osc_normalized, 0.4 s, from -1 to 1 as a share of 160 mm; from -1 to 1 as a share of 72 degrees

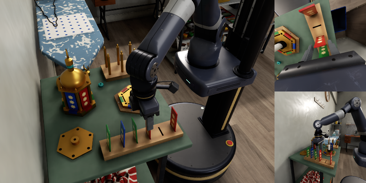R 476 313 109, -8 0 -100, 1 100 0, 52. Base. Camera 671 752 683, -25 -68 -68, -94 34 0

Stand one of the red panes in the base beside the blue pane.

[0.005, 0.001, -0.001, -0.001, 0.001, 0.000, 0.78, 0.000, 0.000, 0.000]
